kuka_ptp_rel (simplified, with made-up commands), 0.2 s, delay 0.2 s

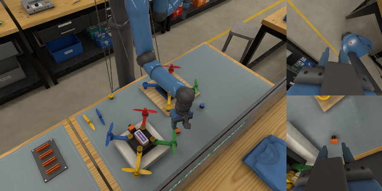R joints 38 11 93 -1 -100 -166, 422 -483 875, 4 -5 -100, 78 62 0, 48. L joints 67 -9 121 0 -112 -57, 191 480 910, 0 0 -100, 18 -98 0, 33. Torso joints 748. Base. Camera 437 -993 1720, -23 58 -78, 93 38 0

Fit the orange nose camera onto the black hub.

R: PTP_REL {A1 -0.04, A2 -0.01, A3 -0.09, A4 0.00, A5 0.11, A6 0.04}
